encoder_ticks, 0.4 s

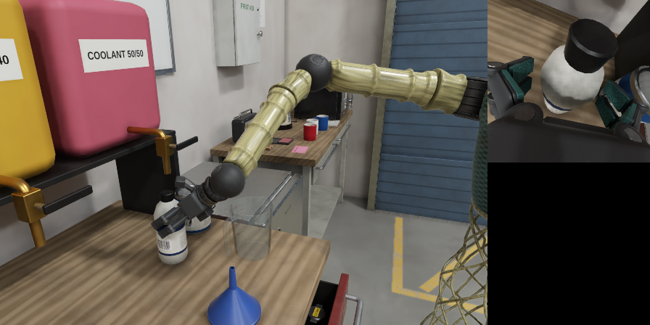R joints 104 21 48 73 55 62 108, 1050 -244 1045, 64 -47 -61, -59 -80 0, 112. Torso joints 768. Camera 1057 621 1496, -24 -91 -33, -96 26 -3
3230,2288,2593,2882,2678,2758,3280,112,768

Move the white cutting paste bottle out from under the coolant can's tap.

3229,2288,2593,2880,2679,2758,3279,78,768
